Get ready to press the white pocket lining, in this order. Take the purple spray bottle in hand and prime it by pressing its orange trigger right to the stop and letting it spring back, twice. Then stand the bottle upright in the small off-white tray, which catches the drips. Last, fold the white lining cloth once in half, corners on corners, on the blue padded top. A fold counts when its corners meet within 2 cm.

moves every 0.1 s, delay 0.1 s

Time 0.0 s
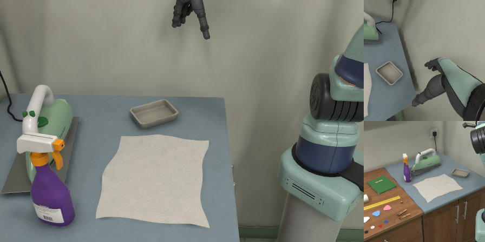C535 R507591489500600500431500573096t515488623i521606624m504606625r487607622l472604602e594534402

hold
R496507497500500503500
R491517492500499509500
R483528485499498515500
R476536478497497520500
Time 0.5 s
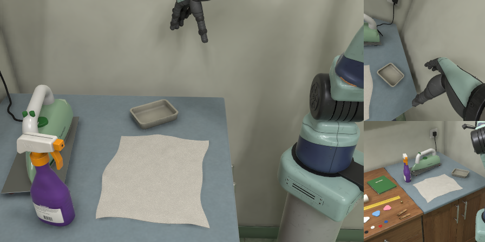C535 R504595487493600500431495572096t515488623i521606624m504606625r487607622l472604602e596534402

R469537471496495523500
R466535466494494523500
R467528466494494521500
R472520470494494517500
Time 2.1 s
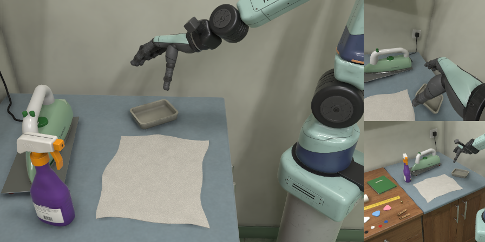C535 R481611463450584479428474564096t515488623i521606624m504606625r487607622l472604602e606524442

R494502492498498503500
R494502492498498503500
R493502491498498504500
R489501485496496506500
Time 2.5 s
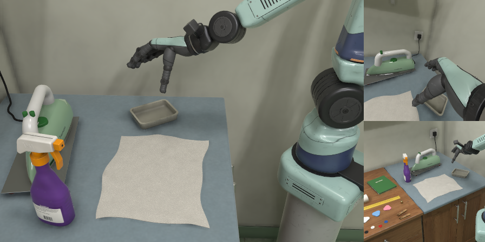C535 R478612460448582475427473563096t515488623i521606624m504606625r487607622l472604602e603524445

R483501477493494508500
R479501470491492510500
R474500462488490512500
R471499457486489513500
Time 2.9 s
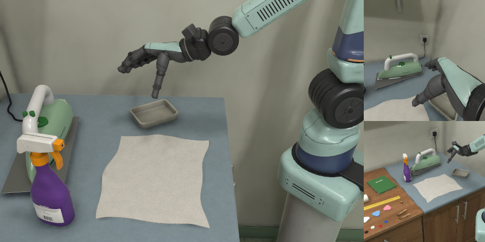C535 R472611451442574465426470560096t515488623i521606624m504606625r487607622l472604602e596523446

R469498452483487513500
R469497452482486513500
R470497452482485512500
R470496454482485512500
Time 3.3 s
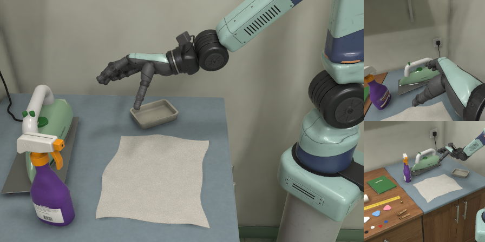C535 R462610435440557444421470554096t515488623i521606624m504606625r487607622l472604602e582525445

R470497456482485511500
R470497457482484510500
R471498459482483509500e448517499
R472499461482483508500
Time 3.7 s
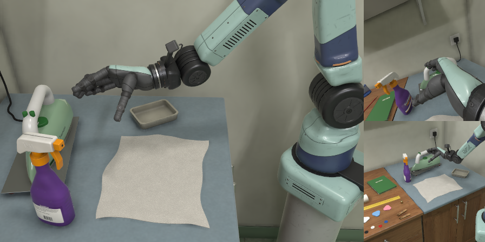C535 R453608422445539427417470547096t515488623i521606624m504606625r487607622l472604602e570528445

R472502463483482506500
R472505465484481505500
R473508468485479504500
R474511471486479503500
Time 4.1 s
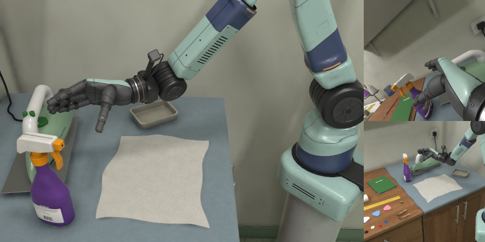C535 R444608407462519409409472532096t515488623i521606624m504606625r487607622l472604602e549537446

R474516475488478502500
R475520477490477501500e449541506
R476525482493476499500
R478529485495476498500
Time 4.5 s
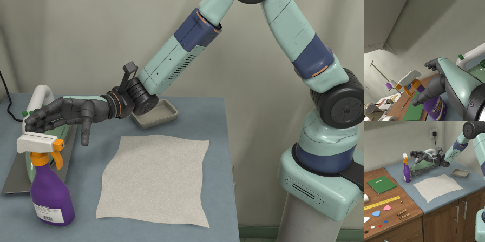C535 R437612400483508402405473514096t515488623i521606624m504606625r487607622l472604602e536546448

R481531490497478497500
R485530494499481496500
R490522497500487497500
R495512500501493498500
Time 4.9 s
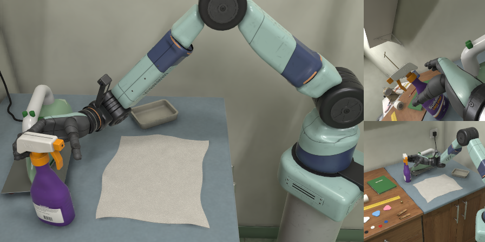C535 R432622396508504400403477491096t515488623i521606624m504606625r487607622l472604602e522561450

hold
hold
hold
R501500488
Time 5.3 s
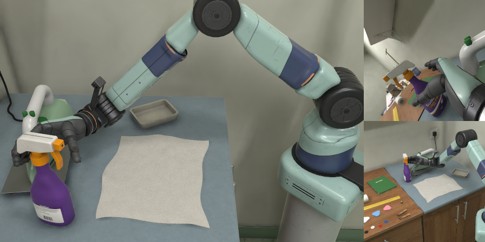C535 R432624396512505401403478487096t515488623i521606624m504606625r487607622l472604602e520565450

R502499475500498500500
R505499460500495500500
R506498453500491500500
R507497456500486500500
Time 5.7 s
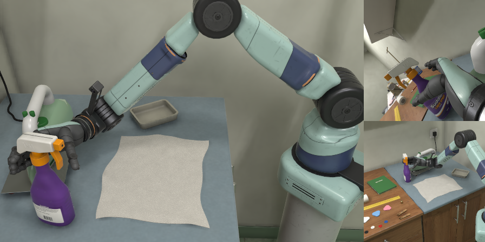C535 R433624386516505401404478483096t515488623i521606624m504606625r487607622l472604602e519565446

R507497466500482500500
R508498478500480500500
R509499484500479500500
R510499488500482500500
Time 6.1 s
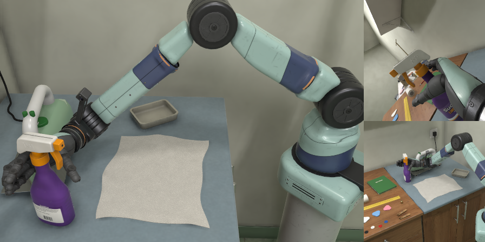C535 R436623378534505406409478466096t515488623i521606624m504606625r487607622l472604602e517569443

R510499490500485500500
R509499493500489500500
R507499494500492500500
R504500497500495500500
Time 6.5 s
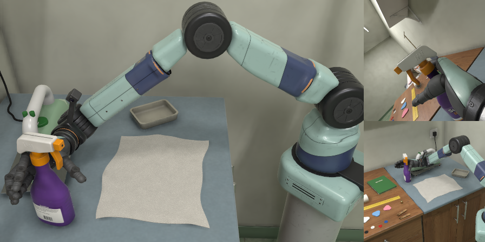C535 R440622375550505413416478451096t515488623i521606624m504606625r487607622l472604602e514574442

R502500498
hold
hold
hold
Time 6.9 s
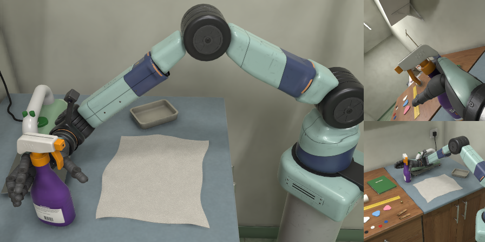C535 R441622374552505414417478449096t515488623i521606624m504606625r487607622l472604602e513575441

Rt514494498i500501500m500492500r500495500
Ri501496501m500487501r500487503
Rt514495498i501488503m499487501r498487503
Rt514498498i501491503m498490502r495486502
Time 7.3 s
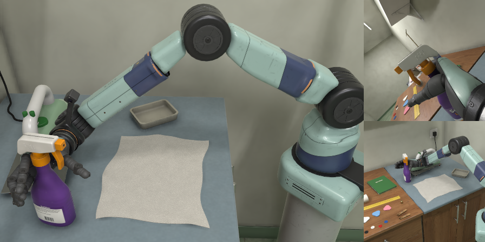C535 R441622374552505414417478449096t527483621i521602625m504597626r487599623l472604602e513575441

Rt514499498m500487499r497486501
Rt514500498m501487499r499486500
Rt514500497m502487499r501487499
Rt512500497i500501500m501487498r501487499
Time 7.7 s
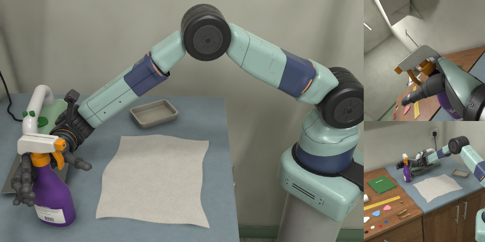C535 R441622374552505414417478449090t545482618i522593628m504580626r485580624l471604602e513575441

Rm501488497r501487498
Rm500488496r501487497
Rm500488496r501488497
Rm500489495r501488496
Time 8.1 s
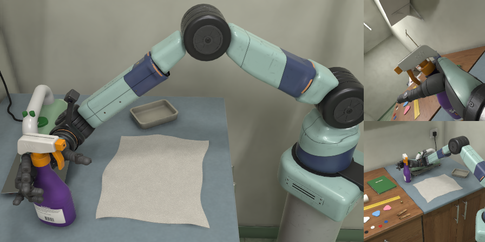C535 R441622374552505414417478449084t553482616i522594628m505567622r486566622l471604602e513575441

Rm500489494r501488495
Rm500489494r502489495
Rm500490493r502489494
Rm500490493r502490494
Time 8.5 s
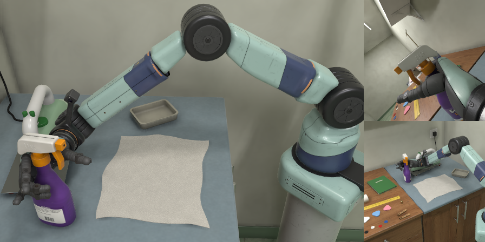C535 R441622374552505414417478449076t553482616i522594628m505551614r488550615l472604602e513575441

Rm500491493r501490493
Rm501491492r501490493
R500499500m501492492r501491492
Rm500492491r502492492
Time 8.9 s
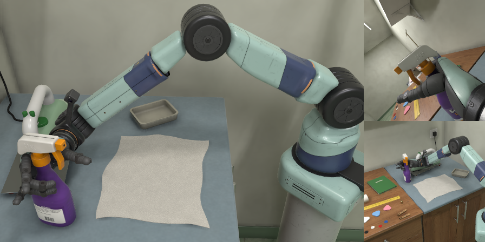C535 R441622374552505414417478449071t553482616i522594628m505541606r490539608l472604602e513575441

R500498500m500493491r501492492
R500496500m500494491r501493491
R500492500m500494491r501493491
R500488500m500495491r501494491
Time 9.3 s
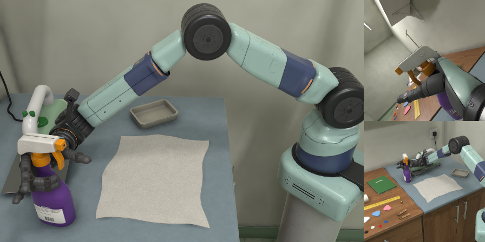C535 R441621374552505414417478449067t553482616i522594628m505533595r491529597l472604602e514574441

R500485500m500495490r501494490
R500483500m500497492r500496491
R500481500i500502499m500499494r500497492
R500484500m500501495r500500495
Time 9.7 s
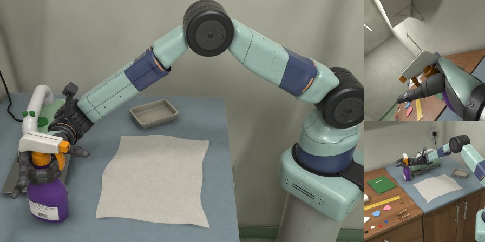C535 R441616374552504414417478449064t553482616i522594628m505528583r492523585l472604602e515571441

R500488500r500500496
R500493500501500501500m500501496r500501496
Rm500501496
Rm500502496r500501497
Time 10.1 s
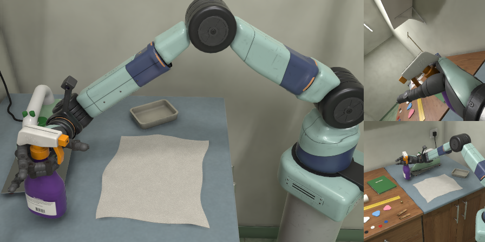C535 R441614374552504414417478449063t553482616i522592628m505529578r492523580l472604602e516570442

Rr500501497
hold
Rt492510506i500501500m500502497r500501496
Rt489515507r500501496
Rt488527509r500500496
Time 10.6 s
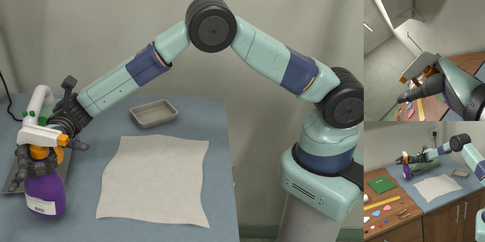C535 R441614374552505414417478449060t550486619i522592628m505530577r492525577l472604602e516570442

Rt493529505
Rt497526502
Rt498523499
Rt496526498m500500497
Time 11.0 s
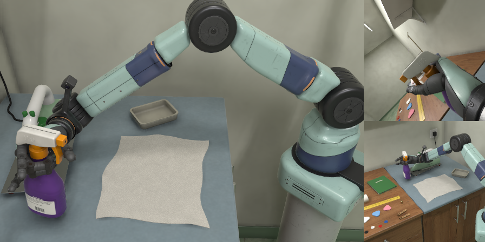C535 R441614374552504414417478449035t541512625i522592628m505531577r492526577l471604602e516570442

Rt499522498
Rt501515498i501500500m500501497r500499496
hold
hold
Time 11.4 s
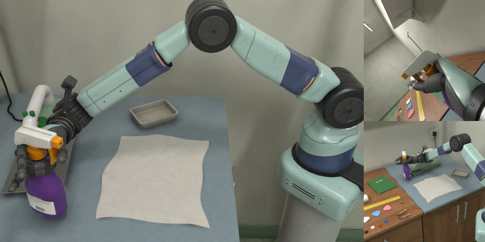C535 R441614374552504414417478449022t540525624i522592628m505531575r492526577l472604602e516570442

hold
Rt500508499
Rt501527493m500501498
Rt503529490
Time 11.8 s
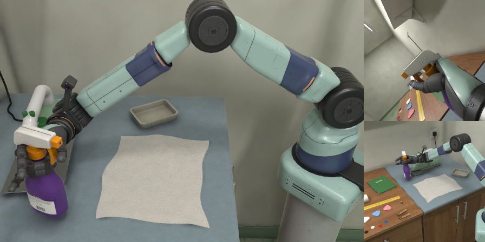C535 R441614374552504414417478449022t542525624i522592628m505532575r492527576l472604602e516570442

Rt503527491
Rt503515494m500501498r500498495
Rt501510496i501499500
hold
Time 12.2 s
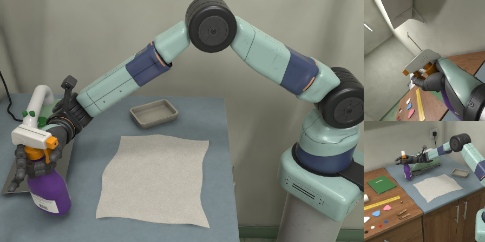C535 R441614374552504414417478449010t544538621i522594628m505533574r492527577l472604602e516570442

Rt500511497i501500500m500501499
hold
hold
Rt496520494m500501495r500500494
Rt497527488
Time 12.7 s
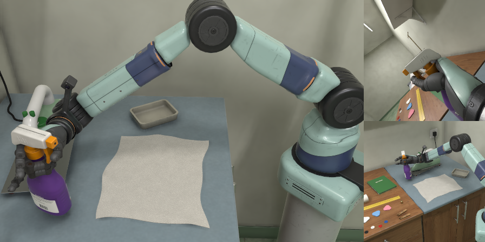C535 R441614374552504414417478449013t544537621i523595627m506533573r492527576l472604602e516570442

Rt499526488
Rt502522489
Rt501518492i501497501
hold
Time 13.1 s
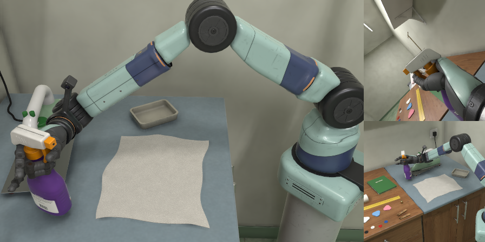C535 R441614374552504414417478449007t544543619i523597627m506534572r492528576l472604602e516570442

Ri500497501
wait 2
Rt496520491m500501495r500499493
Rt498521490
Rt500521489
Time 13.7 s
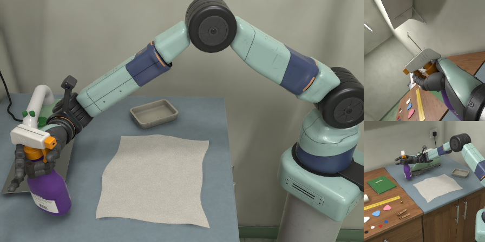C535 R441614374552504414417478449006t543545618i523596627m506535572r492528576l472604602e516570442

hold
Rt500519491m499501496
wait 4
Rt490484504
Rt489482504
Rt490475505
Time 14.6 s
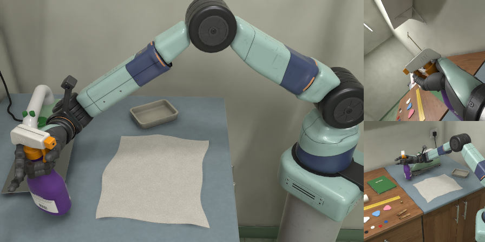C535 R441614374552504414417478449008t543543619i523597627m505535572r492528575l472604602e516570442

Rt493475501
Rt502476499i499500500
Rt506481498i500501500
Rt507491498
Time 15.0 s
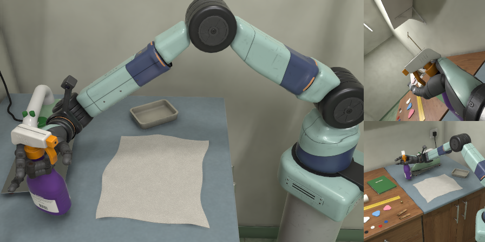C535 R441614374552504414417478449042t534507622i523595627m505534571r492528574l471604602e516570442

Ri500499500
hold
hold
Rt493516503i500498500
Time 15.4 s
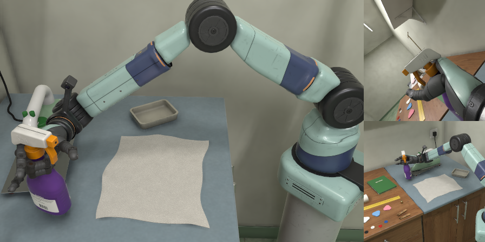C535 R441614374552504414417478449047t540502621i523595627m505533570r492527574l471604602e516570442

Rt492521504
Rt493526501i499500500
Rt495530495i500502499
Rt498531490
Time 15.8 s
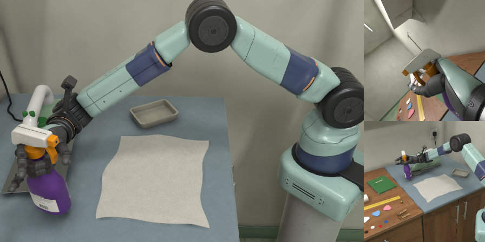C535 R441614374552504414417478449024t532524624i523593628m505533570r492527574l471604602e516570442

Rt497529488
Rt500527486
Rt502526483
Rt502525482i500498500
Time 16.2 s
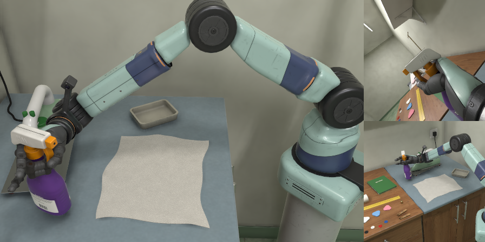C535 R441614374552504414417478449008t529542618i523596627m505534571r492528575l471604602e516570442

Rt502523481
hold
hold
Rt505516490i500494502
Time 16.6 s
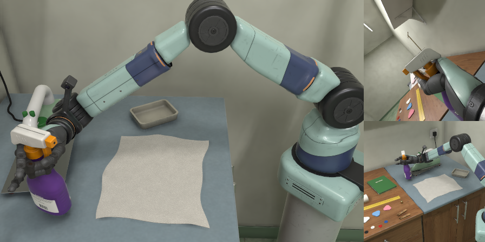C535 R441614374552504414417478449000t528550612i523596627m505534571r492528575l471604602e516570442

hold
Ri500495501
Ri500499500
Ri500501500
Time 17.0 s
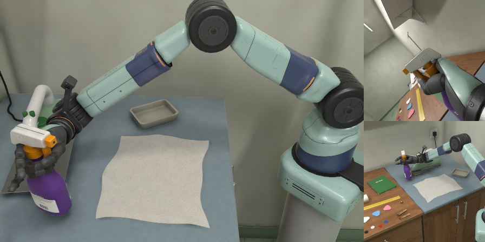C535 R441614374552504414417478449000t530550612i523595627m505534571r492528575l471604602e516570442

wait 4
Rt509484503
Rt510475508
Rt510473509
Rt508476505
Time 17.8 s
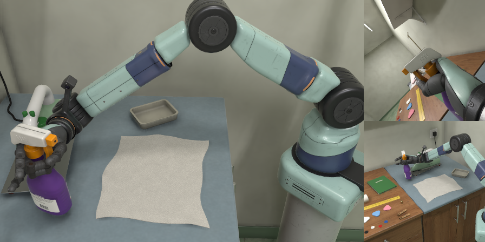C535 R441614374552504414417478449020t537530619i523596627m506534570r492527574l471604602e516570442

Rt509480502i500499500
Rt510484500
Rt511487499i500501500
Rt509493499
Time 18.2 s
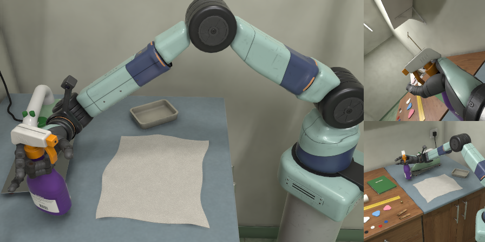C535 R441614374552504414417478449042t548507622i523594627m506534570r492527574l471604602e516570442

hold
hold
hold
R502492506501503501500e506490499
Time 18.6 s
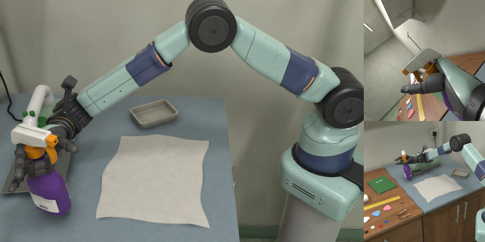C535 R441614374552504414417478449049t555502621i523597627m506534570r492527574l471604602e516570442

R504486513501508501500
R507484524500514502500
R509487532499519502500
R510490538499523502500
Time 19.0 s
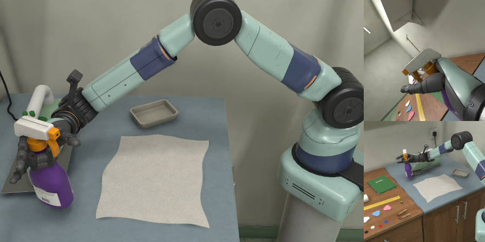C535 R441611377545504411414477455048t555502621i523597627m506534570r492527574l471604602e519565442

R511492539499524502500
R512492539498525502500
R512492539498525502500
R512492539498525502500
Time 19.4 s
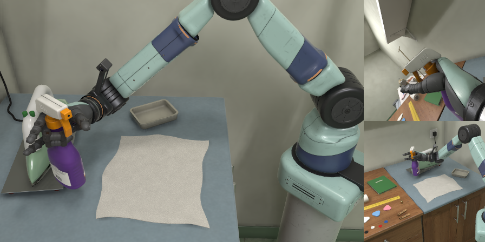C535 R444607391517502401405474483048t555502621i523597627m506534570r492527574l471604602e531551449

R512492539499524501500e528475505
R512493539499524501500e527477503
R512493538499525501500e527479501
R513494539499525502500e526481501
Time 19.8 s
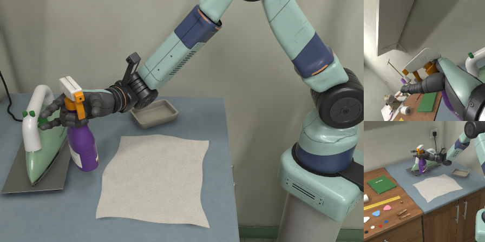C535 R447605404489499401404473510048t555502621i523597627m506534570r492527574l471604602e540543451

R513494539499525502500
R513496540499525501500
R513496539499525501500
R514497539499525501500
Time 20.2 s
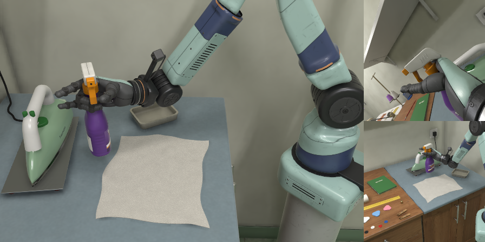C535 R450603417462497408412472538048t555502621i523597627m506534570r492527574l471604602e548538451

R514497539499525501500
R514498540499525501500
R514499540500525501500
R514500540500525501500
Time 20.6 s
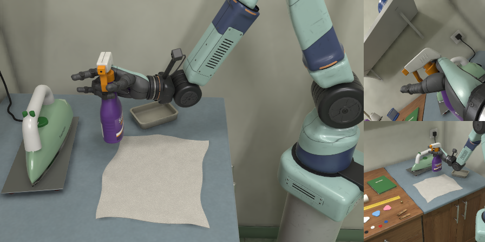C535 R453603430437495422426472561048t555502621i523597627m506534570r492527574l471604602e553535451

R514500540500525500500e512494493
R514501541500525500500
R514501541500525500500
R514503541500525500500
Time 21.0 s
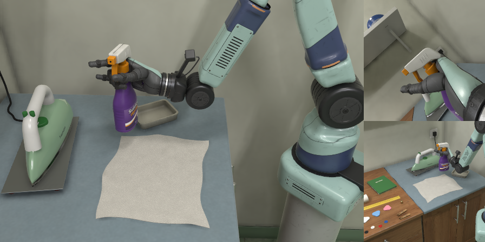C535 R456603443420494440443472578048t555502621i523597627m506534570r492527574l471604602e556533449

R513503541500525500500
R513503541500525500500
R513503541500525500500
R513503541500525500500
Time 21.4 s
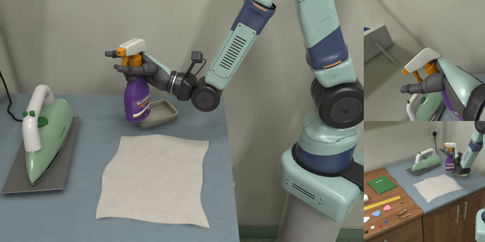C535 R461604459406493468471472591048t555502621i523597627m506534570r492527574l471604602e556533448

R513504541500525500500
R512504540500525500500
R511505537500524500500
R508509529500519500500
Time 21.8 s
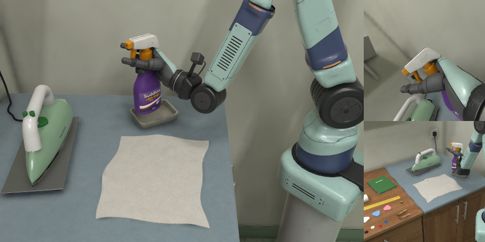C535 R465606474400493495497472596048t555502621i523597627m506534570r492527574l471604602e554534448

R505513520500513500500
R502512511
hold
R500502502500501499500
